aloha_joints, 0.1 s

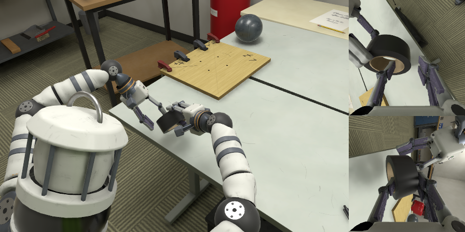R joints 131 -2 85 48 -35 -38 37, 585 213 881, 18 89 -42, 4 42 91, 50. L joints -30 124 -111 75 128 72 -116, 554 285 845, 28 -48 -83, -68 51 -53, 56. Torso joints 294. Camera 69 -331 1501, 52 56 -64, 68 -73 -8
[-0.518, 2.158, -1.945, 1.317, 2.234, 1.259, -2.021, 0.47, 2.283, -0.043, 1.476, 0.831, -0.611, -0.671, 0.653, 0.41, 0.294]

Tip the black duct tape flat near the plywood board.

[-0.559, 2.173, -1.946, 1.330, 2.226, 1.204, -2.015, 0.46, 2.282, -0.040, 1.477, 0.834, -0.610, -0.669, 0.651, 0.34, 0.294]
